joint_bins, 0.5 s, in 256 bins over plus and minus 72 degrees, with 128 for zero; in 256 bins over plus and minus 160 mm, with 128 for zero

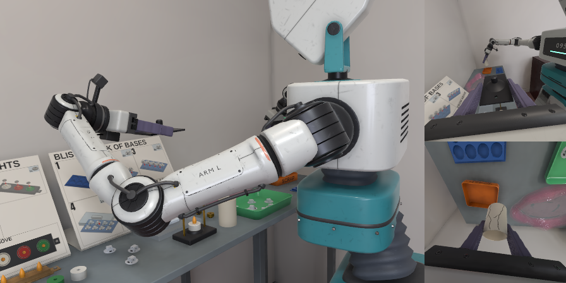R joints 68 88 -58 92 -105 71 25, 508 -600 191, 51 -20 -84, 35 94 -2, 57. L joints 61 35 -26 75 -56 95 -57, 498 122 333, -16 -95 -26, -99 17 0, 72. Torso joints 370. Base. Camera -132 840 439, 54 -83 -15, -84 -54 -4

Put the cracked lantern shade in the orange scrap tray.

115 127 121 108 126 101 132 93 128 128 128 128 128 128 128 123 128 128 128 128
